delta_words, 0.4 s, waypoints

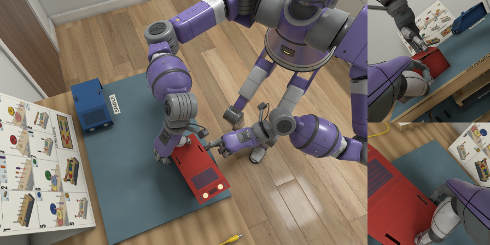R -31 790 326, 28 94 21, -76 35 -55, 68, tips 16 5 125, 21 88 126, 4 88 126, -13 88 122. L 113 841 344, -36 93 -12, 88 37 28, 0, tips 33 -78 95, 29 -110 121, 5 -40 64, -10 -37 59. Base. Camera 1671, -1 88 48, 100 2 0

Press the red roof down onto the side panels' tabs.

R right 8 down 6 near 6 tipaway 5 ccw 13 tipright 5 close 20t511516500m500500500r500500500 L left 5 up 1 near 4t500500500i500500500m500501501r500500500
